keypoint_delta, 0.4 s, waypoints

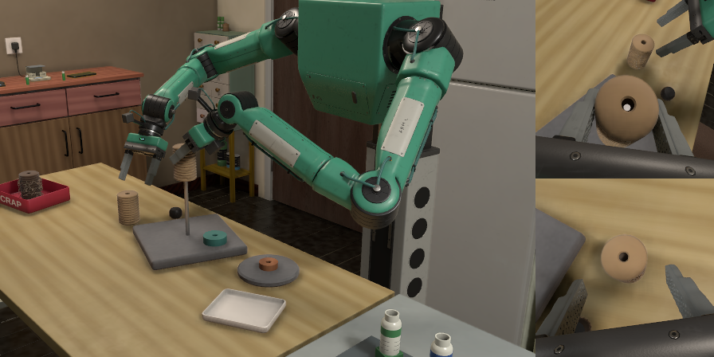R -363 543 1632, -26 84 -48, -88 0 48, 82. L -204 424 1453, -67 64 38, 48 -1 87, 53. Base. Camera 659, 0 32 95, 100 0 0

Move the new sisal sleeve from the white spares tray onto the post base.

R500500500 L500600500498499496503499504 B500500500
